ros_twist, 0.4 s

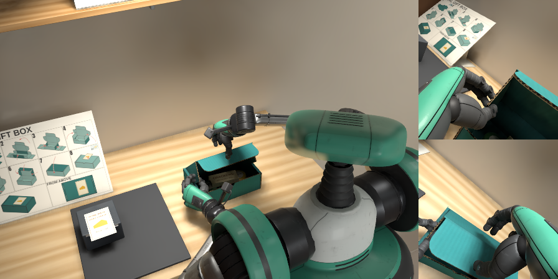R 510 17 1078, 9 -1 -100, 100 -1 9, 53, tips 15 13 125, 24 81 126, 7 81 125, -10 40 66, -22 39 59. L 532 105 963, 85 -45 -28, -52 -83 -23, 3, tips 17 -41 123, 24 -60 125, 7 -56 125, -10 -43 56, -22 -42 51. Base. Camera -410 470 1912, 72 -32 -61, -43 -90 -4

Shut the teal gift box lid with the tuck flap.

right_twist: {linear: {x: 0.001, y: 0.001, z: -0.006}, angular: {x: 0.01, y: 0.00, z: 0.00}}
right_gripper: {position: 0.053}
right_thumb: {thumb_x: 0.000, thumb_y: 0.000, thumb_z: 0.000}
right_index: {index_x: 0.000, index_y: 0.000, index_z: 0.000}
right_middle: {middle_x: 0.000, middle_y: 0.000, middle_z: 0.000}
right_ring: {ring_x: 0.000, ring_y: 0.000, ring_z: 0.000}
right_little: {little_x: 0.000, little_y: 0.000, little_z: 0.000}
left_twist: {linear: {x: 0.000, y: 0.000, z: 0.000}, angular: {x: 0.00, y: 0.00, z: 0.00}}
left_gripper: {position: 0.000}
left_thumb: {thumb_x: 0.004, thumb_y: 0.001, thumb_z: 0.000}
left_index: {index_x: -0.001, index_y: -0.002, index_z: 0.001}
left_middle: {middle_x: -0.002, middle_y: 0.009, middle_z: -0.005}
left_ring: {ring_x: 0.000, ring_y: 0.000, ring_z: 0.000}
left_little: {little_x: 0.000, little_y: 0.000, little_z: 0.000}
cmd_vel: {linear: {x: 0.000, y: 0.000}, angular: {z: 0.000}}
